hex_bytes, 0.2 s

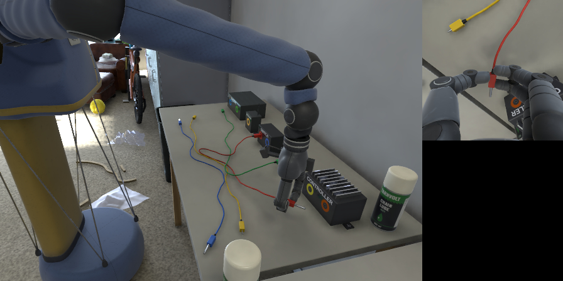R 208 506 588, 0 100 0, 50 0 86, 5, tips 0 -15 158, 15 11 159, -15 14 159. Base. Camera 571, 0 47 88, 100 -1 0

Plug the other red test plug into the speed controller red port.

7BB82580D7FB80955DFFF800800800800800800800800800800800800
